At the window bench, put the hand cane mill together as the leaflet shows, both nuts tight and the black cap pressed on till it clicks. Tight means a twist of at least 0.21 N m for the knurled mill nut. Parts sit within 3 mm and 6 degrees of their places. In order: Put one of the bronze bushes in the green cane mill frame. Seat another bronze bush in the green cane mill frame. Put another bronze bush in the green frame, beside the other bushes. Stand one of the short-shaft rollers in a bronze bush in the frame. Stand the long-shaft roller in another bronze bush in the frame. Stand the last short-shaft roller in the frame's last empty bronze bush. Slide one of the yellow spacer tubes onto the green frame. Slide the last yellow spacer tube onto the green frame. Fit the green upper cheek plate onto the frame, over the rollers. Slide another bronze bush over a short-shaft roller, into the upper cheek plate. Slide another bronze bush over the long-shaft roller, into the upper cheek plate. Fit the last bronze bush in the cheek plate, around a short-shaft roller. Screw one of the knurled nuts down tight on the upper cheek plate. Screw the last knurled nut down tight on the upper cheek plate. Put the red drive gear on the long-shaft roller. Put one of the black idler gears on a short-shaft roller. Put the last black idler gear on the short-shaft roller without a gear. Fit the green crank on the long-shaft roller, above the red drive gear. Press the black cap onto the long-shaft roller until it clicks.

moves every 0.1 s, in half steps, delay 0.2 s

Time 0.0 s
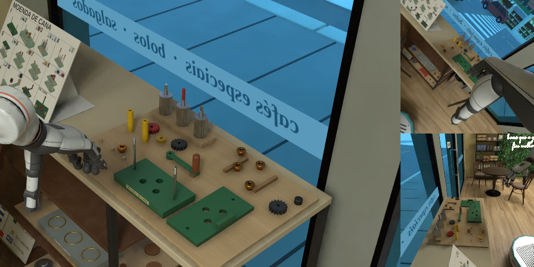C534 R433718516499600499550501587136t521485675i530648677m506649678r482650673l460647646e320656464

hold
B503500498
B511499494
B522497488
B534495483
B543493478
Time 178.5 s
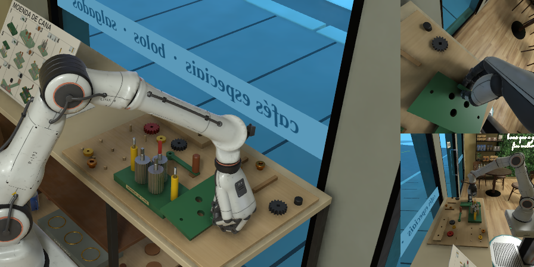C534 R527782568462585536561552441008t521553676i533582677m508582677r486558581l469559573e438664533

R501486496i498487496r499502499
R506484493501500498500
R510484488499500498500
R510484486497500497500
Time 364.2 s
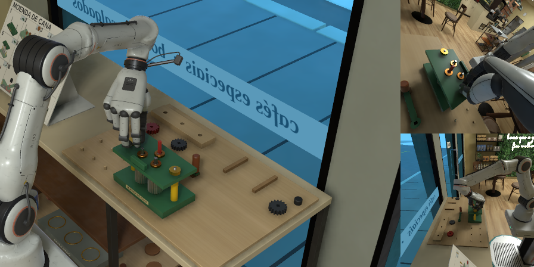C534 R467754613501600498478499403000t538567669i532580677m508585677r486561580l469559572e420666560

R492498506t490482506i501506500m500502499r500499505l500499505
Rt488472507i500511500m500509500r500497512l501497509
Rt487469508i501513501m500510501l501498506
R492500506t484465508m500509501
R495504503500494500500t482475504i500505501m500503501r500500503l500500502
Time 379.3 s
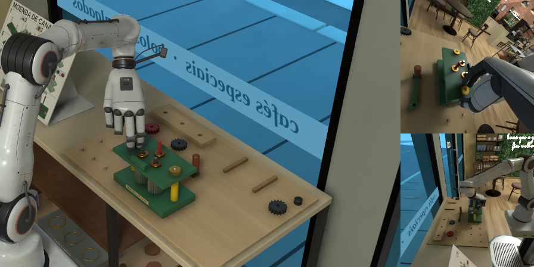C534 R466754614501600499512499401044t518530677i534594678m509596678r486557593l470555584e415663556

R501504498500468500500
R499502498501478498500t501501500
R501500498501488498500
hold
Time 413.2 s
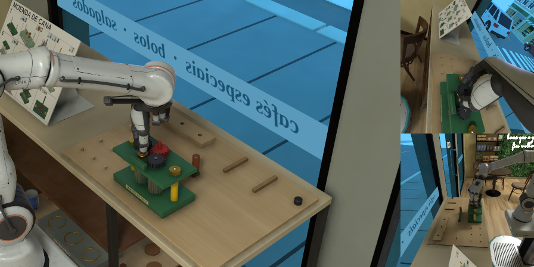C534 R473747600499600499485501599036t521536676i534593678m509593678r486562580l469559572e397655520

R500502500501522498500
R500502500501520498500
R499504498
R499504498501504498500
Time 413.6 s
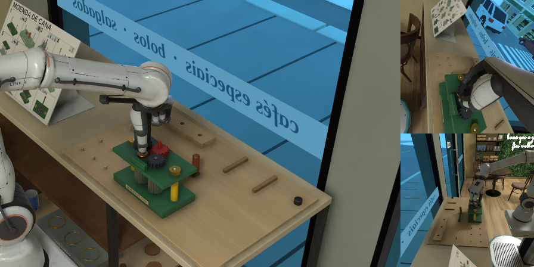C534 R473747601499600499496501600036t521536676i534593678m509593678r486562580l469559572e394655518

R499508498
R500508500
hold
hold
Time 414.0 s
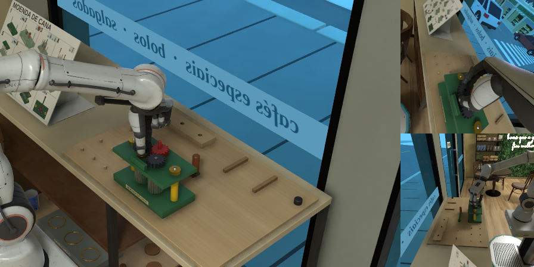C534 R473749600499600499501501600035t521536676i534592678m509593677r486562580l469559572e392655517

hold
R501504498500484500500
R501504498500470500500
R501504498500478500500
hold
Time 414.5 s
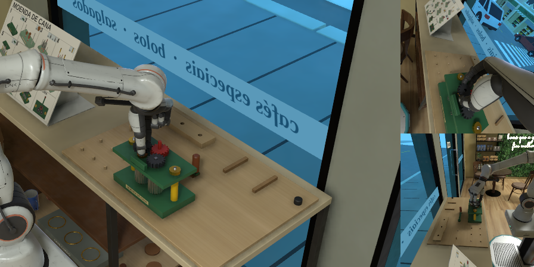C534 R473749601500600500497500600035t521536676i534592678m509593677r486562580l469559572e393655518

hold
R500498500499500502500
hold
hold
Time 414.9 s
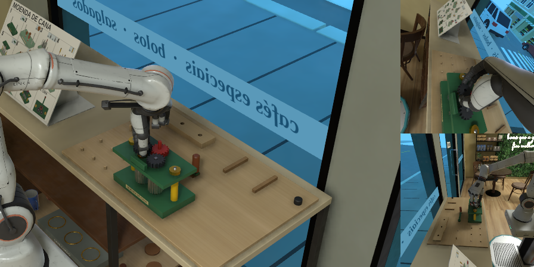C534 R473750600500600500487500599036t521536676i534592678m509593677r486562580l469559572e396655520

R501500498
R501504498500502500500
R499508498500516500500
R499508498500528500500
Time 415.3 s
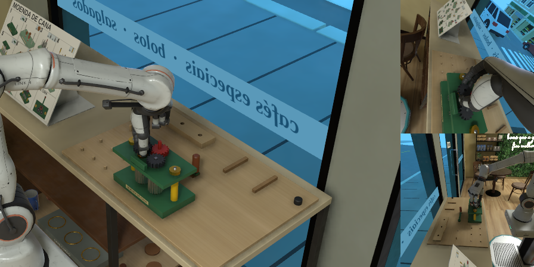C534 R473750601499600499487501599036t521536676i534592678m509593677r486562580l469559572e397655520

R499502498501520498500
hold
Rt505528493
hold
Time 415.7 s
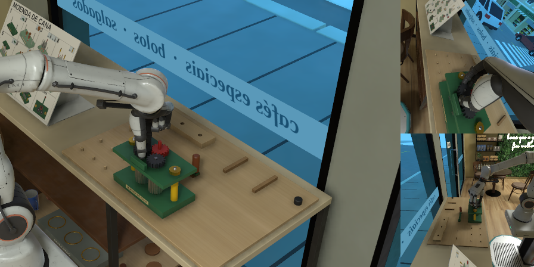C534 R473751600499600499500501600035t521536676i534592678m509593677r486562580l469559572e393655518

R500500500t504521495i498489497m500491497
Rt501507498i499496499m500497499
R501498498t500499500i500501500m500501500
Rt500499500i500501500m500501500
Rt500498500i500502500m500502500
Rt500498500i500502500m500502500
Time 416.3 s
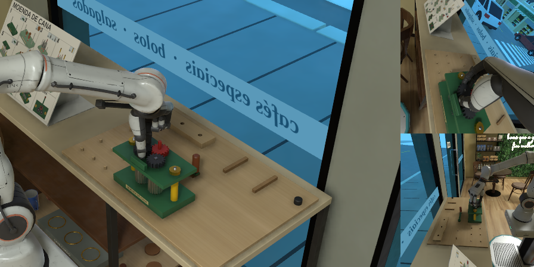C534 R473751601499600499501501600038t521535676i534594678m509595678r486562580l469559572e393655518

Rt500496500i500503500m500503500
Rt500496500
Rt500495500
R498496499t501495500
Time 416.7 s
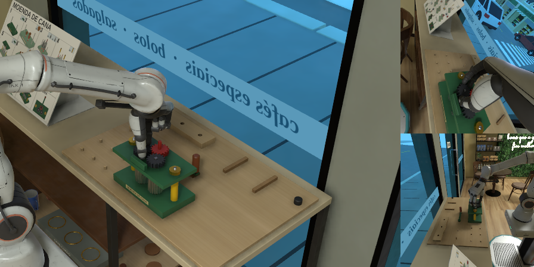C534 R473751601500600499501501600042t520534676i535597678m509598678r486562580l469559572e393655518

R498474499500502500500
R500450500500504500500
R511438514500512500500t501500501i500502500r501499502l500499502
R524446530499524502500t500503501i499502500r501497505l500498505
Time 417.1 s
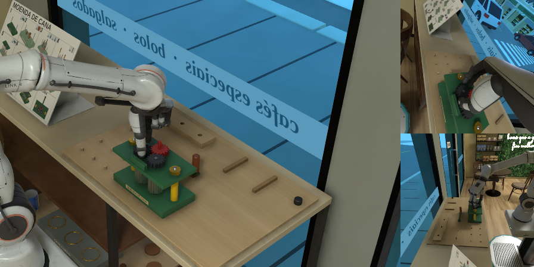C534 R473748601500600499502501600048t521529676i535598678m509599678r486562580l469559572e392655517

R538480549499538502500t500504501r500497509
R546516562500546500500t500503500m500501500r499499506l501498507
R550540571501548498500r499499504l501499505
R553548574501546496500r499500503l500500504
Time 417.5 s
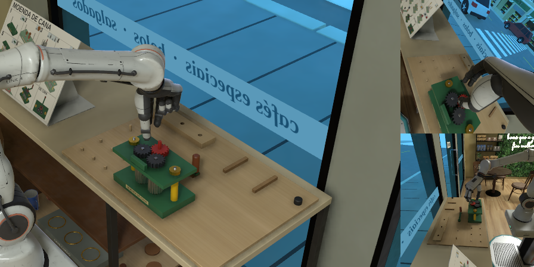C534 R479740608498600499523502597046t521532677i534600679m509599678r487558587l469557577e393655517

R549548567503542497500r500500503l500500502
R541548558503538497500r500500503l501500502
R533546550504534495500r500500503l501500502
R527548541502528494500r500499502l501500502
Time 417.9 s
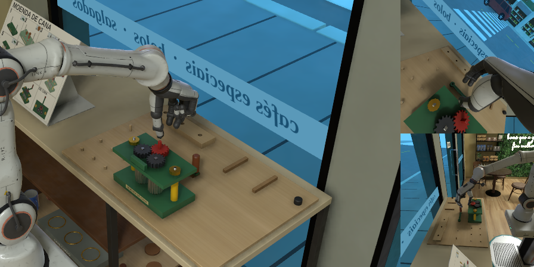C534 R490750623497600498554503584046t521533677i534600679m509600678r486558591l469556582e404655525

R520564531501522496500r500499502l500499502
R517580522501518496500
R508570509501512496500
R502546501503508497500l501500500
